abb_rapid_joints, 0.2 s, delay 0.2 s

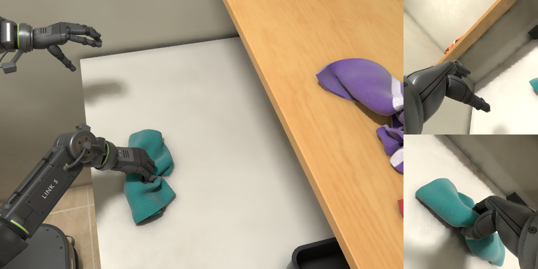R joints 27 8 -57 80 -10 -63 62, 526 10 33, 10 3 -99, 99 0 10, 21, tips 13 22 105, 18 56 105, 4 55 106, -10 51 102, -23 52 92. L joints -24 26 -1 134 -8 -37 32, 447 249 212, 61 -1 -79, -79 0 -61, 81, tips 21 4 105, 18 -90 104, 3 -91 105, -11 -94 101, -25 -90 84. Torso joints 840. Base. Camera 529 -493 851, 17 57 -81, 97 -25 4
T_ROB_R: MoveAbsJ [26.5,8.3,-57.0,79.7,-9.6,-62.7,62.3], vmax, fine, tool0;
T_ROB_R: g_MoveTo 21.3;
T_ROB_R: Set_thumb [12.7,21.7,104.7];
T_ROB_R: Set_index [17.6,56.0,105.4];
T_ROB_R: Set_middle [3.8,55.3,105.6];
T_ROB_R: Set_ring [-10.4,50.6,102.0];
T_ROB_R: Set_little [-23.2,51.9,92.1];
T_ROB_L: MoveAbsJ [-23.7,26.3,-0.9,134.2,-7.6,-36.7,32.3], vmax, fine, tool0;
T_ROB_L: g_MoveTo 80.6;
T_ROB_L: Set_thumb [20.6,3.7,105.4];
T_ROB_L: Set_index [17.8,-90.5,103.7];
T_ROB_L: Set_middle [3.4,-91.0,104.9];
T_ROB_L: Set_ring [-10.7,-94.4,100.6];
T_ROB_L: Set_little [-24.7,-89.9,84.2];
Set_torso [840.3];
Set_base [0.0,0.0,0.0];

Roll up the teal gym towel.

T_ROB_R: MoveAbsJ [26.5,8.3,-57.0,79.8,-9.6,-62.9,62.3], vmax, fine, tool0;
T_ROB_R: g_MoveTo 36.9;
T_ROB_R: Set_thumb [12.7,10.8,106.7];
T_ROB_R: Set_index [17.6,69.0,107.3];
T_ROB_R: Set_middle [2.8,68.3,106.6];
T_ROB_R: Set_ring [-11.4,64.6,105.0];
T_ROB_R: Set_little [-24.2,66.9,93.1];
T_ROB_L: Set_thumb [12.6,10.7,103.4];
T_ROB_L: Set_index [17.6,-89.3,104.2];
T_ROB_L: Set_middle [3.4,-89.5,105.0];
T_ROB_L: Set_ring [-10.9,-89.9,102.2];
T_ROB_L: Set_little [-23.7,-88.0,85.4];
Set_base [-0.3,0.0,0.0];
